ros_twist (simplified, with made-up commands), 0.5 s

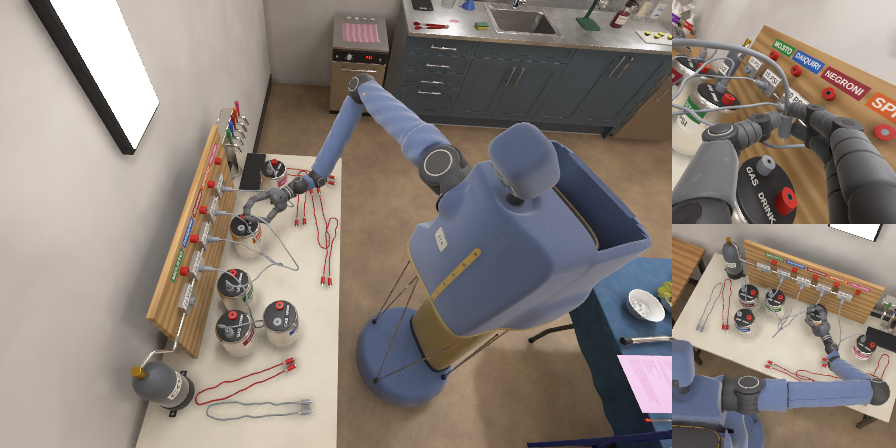R 681 -526 302, 88 46 6, 35 -75 56, 9, tips 0 -15 176, 15 14 178, -15 19 178. Base. Camera 657 349 1460, -21 -53 -82, -95 29 6

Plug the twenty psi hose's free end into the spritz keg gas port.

twist: {linear: {x: 0.064, y: -0.023, z: -0.037}, angular: {x: 0.96, y: 0.26, z: -0.85}}
gripper: {position: 0.000}
thumb: {thumb_x: 0.000, thumb_y: 0.000, thumb_z: 0.000}
index: {index_x: 0.000, index_y: 0.000, index_z: 0.000}
middle: {middle_x: 0.000, middle_y: 0.000, middle_z: 0.000}
cmd_vel: {linear: {x: 0.000, y: 0.000}, angular: {z: 0.000}}
